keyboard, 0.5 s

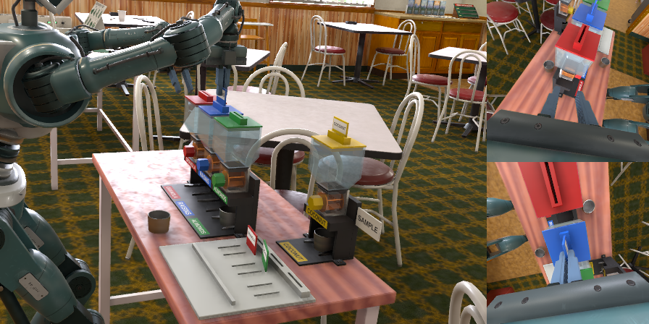R -31 328 1580, 0 100 0, 92 0 39, 3. L -152 380 1820, 38 71 -59, -84 0 -55, 31. Base. Camera 667, 3 31 95, 100 -8 0

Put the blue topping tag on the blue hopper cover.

R> f10 x3
